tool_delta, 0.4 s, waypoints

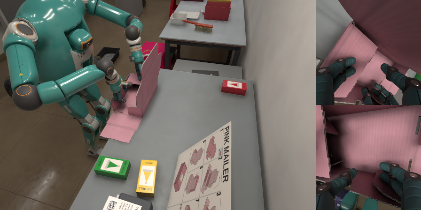R -202 671 759, 14 94 31, -20 33 -92, 45, tips 0 -32 145, 12 31 147, -12 30 147. L -103 623 827, 15 91 -37, 24 -40 -88, 50, tips 0 34 146, 12 -33 146, -12 -34 146. Base. Camera 726, -2 70 71, 100 3 0

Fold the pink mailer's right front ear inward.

R521535449518509526499t500500500i500500500m500499500 L501489518500498499520t500500499i500480502m500479501 B500500500
